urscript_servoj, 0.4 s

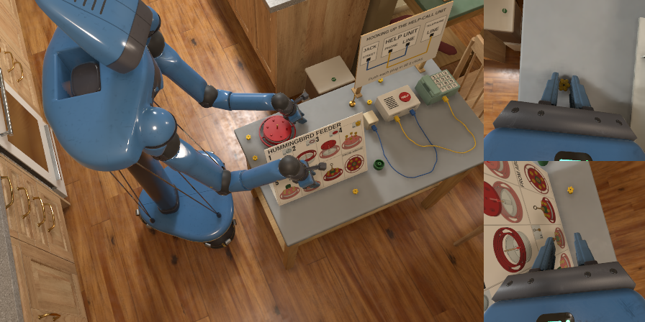R joints 17 22 113 10 -108 165, 585 -334 183, 47 3 -88, 6 -100 0, 38. L joints -23 23 79 -14 -75 -152, 647 35 20, 49 5 -87, 9 -100 0, 25. Torso joints 641. Base. Camera 297 -891 1690, 2 42 -91, 98 -20 -7
servoj([0.3034, 0.3776, 1.9795, 0.1802, -1.8902, 2.8747]) # right
rq_move(151) # right
servoj([-0.3964, 0.4040, 1.3712, -0.2442, -1.3158, -2.6483]) # left
rq_move(188) # left
set_torso([0.641])
set_base([0.000, 0.000, 0.0000])

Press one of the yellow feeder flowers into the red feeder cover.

servoj([0.3104, 0.3875, 1.9691, 0.1837, -1.8906, 2.8696]) # right
servoj([-0.3986, 0.4056, 1.3898, -0.2439, -1.3359, -2.6513]) # left
rq_move(255) # left
set_base([0.000, 0.000, 0.0002])
